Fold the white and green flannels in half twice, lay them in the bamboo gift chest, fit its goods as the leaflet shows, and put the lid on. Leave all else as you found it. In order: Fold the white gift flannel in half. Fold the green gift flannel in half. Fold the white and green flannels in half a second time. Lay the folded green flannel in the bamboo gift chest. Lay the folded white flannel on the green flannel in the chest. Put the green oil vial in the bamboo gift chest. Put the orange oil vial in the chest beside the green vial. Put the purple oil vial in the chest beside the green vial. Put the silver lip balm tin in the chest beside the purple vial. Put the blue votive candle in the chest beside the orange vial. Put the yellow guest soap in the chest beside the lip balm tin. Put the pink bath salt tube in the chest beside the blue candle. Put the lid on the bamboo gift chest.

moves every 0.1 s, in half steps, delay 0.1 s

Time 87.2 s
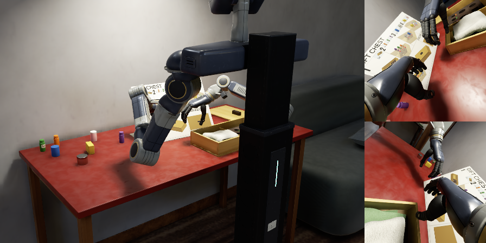C518 R507644681478598496405478480066t515506625i521587625m504587626r487588621l472590609e610629669 L465645668506599513462514409066t515494624i521413626m504412625r488412622l472410609e461638574

R464498459500510502500 L451500495498490502500
R482498478 L476500496498494502500
hold
hold
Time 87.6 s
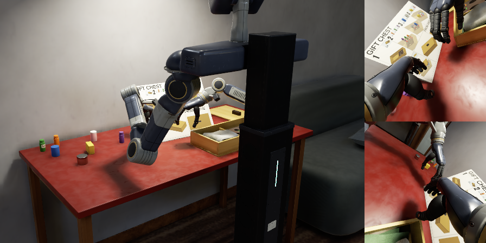C518 R502643676477597497404477484066t515506625i521587625m504587626r487588621l472590609e607630668 L458645667504599512466513407066t515494624i521413626m504412625r488412622l472410609e460637574

hold
hold
hold
R502502500500502500500
hold
